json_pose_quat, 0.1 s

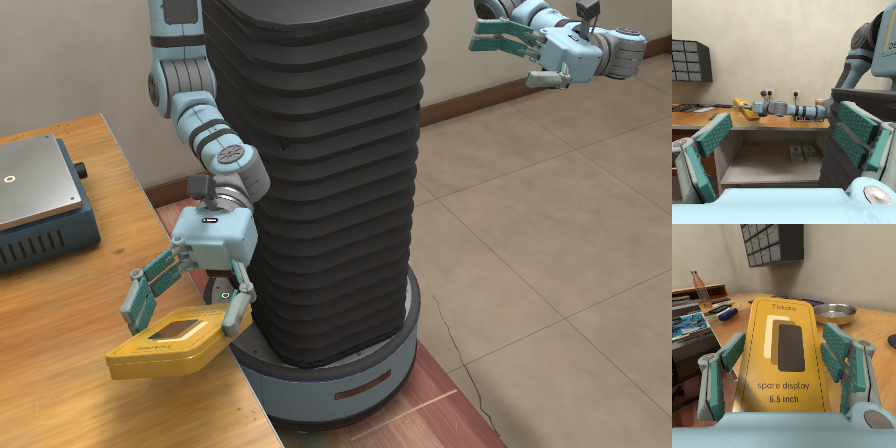R 541 -403 104, 79 -61 -9, -62 -78 -10, 92. L 373 120 199, -6 -98 19, -100 7 5, 120. Camera 1048 -496 635, -68 36 -64, 47 88 0
{"right": {"position": [0.541, -0.403, 0.104], "rotation": [0.186, 0.684, -0.274, 0.650], "gripper": 0.092}, "left": {"position": [0.373, 0.120, 0.199], "rotation": [0.574, 0.448, -0.454, 0.514], "gripper": 0.120}}

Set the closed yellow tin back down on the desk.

{"right": {"position": [0.550, -0.421, 0.093], "rotation": [0.229, 0.701, -0.326, 0.592], "gripper": 0.075}, "left": {"rotation": [0.574, 0.447, -0.454, 0.514]}}
